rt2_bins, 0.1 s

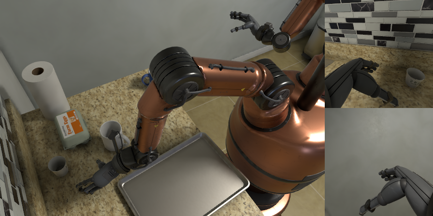R 446 -59 242, 58 81 -10, 81 -56 19, 81, tips 13 -10 103, 18 89 104, 3 90 105, -11 90 102. L 147 708 101, 62 43 -66, 56 -83 -1, 81, tips 13 10 103, 18 -89 104, 3 -90 105, -11 -90 102. Camera -300 683 905, 56 -30 -78, -48 -88 0

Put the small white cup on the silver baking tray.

0 128 128 128 128 128 128 0 128 128 128 128 128 128 128 128 128 128 128 128 132 132 127 128 128 128 0 128 128 128 128 128 128 128 128 128 128 128 128
